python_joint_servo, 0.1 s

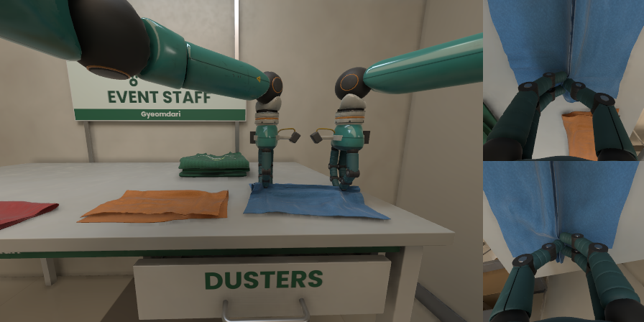R joints 102 67 -69 88 90 -87 51, 584 -256 840, 3 -1 -100, 99 -13 3, 0, tips 0 -8 144, 12 3 147, -12 2 146. L joints 118 18 -77 48 -89 87 -132, 607 -65 840, 3 -1 -100, -99 13 -4, 0, tips 0 8 145, 12 -3 147, -12 -2 146. Torso joints 377. Base. Head 0 9. Camera 187 0 959, 99 0 -15, 0 -100 0
right.servo_j([1.773, 1.176, -1.205, 1.533, 1.569, -1.527, 0.890])
right.gripper.move(0.000)
right.move_thumb(0.000, -0.008, 0.144)
right.move_index(0.012, 0.003, 0.147)
right.move_middle(-0.012, 0.002, 0.146)
left.servo_j([2.068, 0.319, -1.349, 0.844, -1.557, 1.518, -2.301])
left.gripper.move(0.000)
left.move_thumb(0.000, 0.008, 0.145)
left.move_index(0.012, -0.003, 0.147)
left.move_middle(-0.012, -0.002, 0.146)
torso.move(0.377)
base.move(0.000, 0.000, 0.000)
head.move(-0.001, 0.150)

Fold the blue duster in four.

right.servo_j([1.780, 1.193, -1.196, 1.557, 1.567, -1.529, 0.891])
right.move_thumb(0.000, 0.016, 0.130)
right.move_index(0.012, -0.018, 0.135)
right.move_middle(-0.012, -0.018, 0.135)
left.servo_j([2.078, 0.343, -1.348, 0.900, -1.563, 1.519, -2.258])
left.move_thumb(0.000, -0.016, 0.130)
left.move_index(0.012, 0.018, 0.135)
left.move_middle(-0.012, 0.017, 0.135)
head.move(-0.003, 0.150)
